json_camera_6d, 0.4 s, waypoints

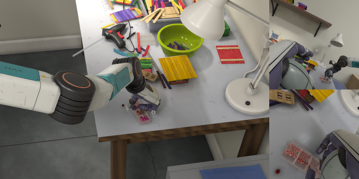R 21 69 1480, -24 74 62, 91 -5 42, 17, tips 17 22 104, 17 74 105, 7 36 87, -8 31 78, -18 32 70. L -481 -178 1406, 71 65 -26, -70 67 -25, 93, tips 15 10 122, 21 -103 119, 4 -105 123, -13 -106 119, -28 -102 98. Camera 1097, 4 -71 -70
{"right": {"position": [0.021, 0.069, 1.480], "rotation": [-0.346, -0.666, 0.661, 0.906, -0.054, 0.420], "gripper": 0.017, "thumb": [0.017, 0.022, 0.104], "index": [0.017, 0.074, 0.105], "middle": [0.007, 0.036, 0.087], "ring": [-0.008, 0.031, 0.078], "little": [-0.018, 0.032, 0.070]}, "left": {"position": [-0.481, -0.178, 1.406], "rotation": [-0.010, -0.361, -0.932, -0.701, 0.668, -0.251], "gripper": 0.093, "thumb": [0.015, 0.010, 0.122], "index": [0.021, -0.103, 0.119], "middle": [0.004, -0.105, 0.123], "ring": [-0.013, -0.106, 0.119], "little": [-0.028, -0.102, 0.098]}}

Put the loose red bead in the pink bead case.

{"right": {"position": [0.028, 0.062, 1.483], "rotation": [-0.390, -0.655, 0.647, 0.914, -0.192, 0.357], "gripper": 0.020, "thumb": [0.016, 0.020, 0.105], "index": [0.017, 0.076, 0.105], "middle": [0.007, 0.036, 0.087], "ring": [-0.008, 0.031, 0.077], "little": [-0.017, 0.032, 0.071]}, "left": {"position": [-0.481, -0.178, 1.406], "rotation": [-0.010, -0.361, -0.932, -0.700, 0.668, -0.251], "gripper": 0.093, "thumb": [0.015, 0.010, 0.122], "index": [0.021, -0.103, 0.119], "middle": [0.004, -0.105, 0.123], "ring": [-0.013, -0.106, 0.119], "little": [-0.028, -0.102, 0.098]}}
